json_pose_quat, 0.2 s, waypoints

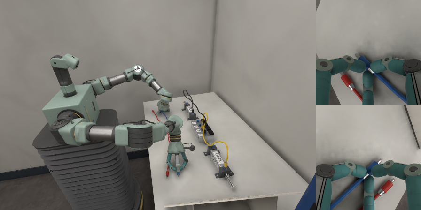R 529 -309 7, -8 -59 -81, -91 -28 29, 10, tips 0 -12 132, 13 7 131, -10 7 133. L 532 286 7, -15 57 -81, 94 -18 -29, 10, tips 0 13 132, 12 -7 131, -10 -6 133. Base. Camera 419 -860 718, 7 87 -49, 99 -13 -9
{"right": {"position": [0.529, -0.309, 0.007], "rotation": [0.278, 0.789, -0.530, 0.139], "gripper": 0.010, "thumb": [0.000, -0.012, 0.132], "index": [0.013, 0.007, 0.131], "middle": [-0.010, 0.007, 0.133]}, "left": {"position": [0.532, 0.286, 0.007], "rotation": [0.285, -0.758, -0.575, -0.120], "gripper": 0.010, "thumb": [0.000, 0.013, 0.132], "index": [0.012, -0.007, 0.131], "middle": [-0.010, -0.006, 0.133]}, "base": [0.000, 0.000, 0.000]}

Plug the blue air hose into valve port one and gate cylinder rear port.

{"right": {"position": [0.529, -0.310, 0.007], "rotation": [0.281, 0.789, -0.529, 0.138], "gripper": 0.000, "thumb": [0.000, -0.010, 0.131], "index": [0.008, 0.005, 0.129], "middle": [-0.007, 0.004, 0.130]}, "left": {"rotation": [0.287, -0.758, -0.573, -0.118], "gripper": 0.000, "thumb": [0.000, 0.009, 0.130], "index": [0.006, -0.004, 0.129], "middle": [-0.004, -0.002, 0.129]}}
